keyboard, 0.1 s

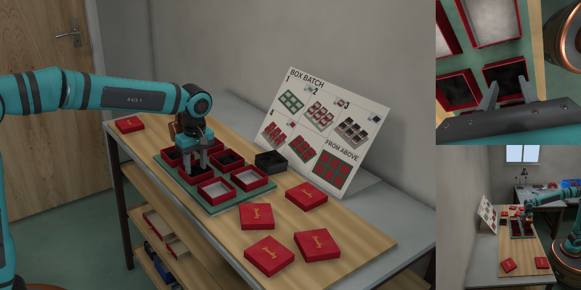R -70 720 1101, 0 100 0, -83 0 -55, 44. Camera 780, 0 50 86, 100 0 0

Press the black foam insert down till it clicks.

> f2
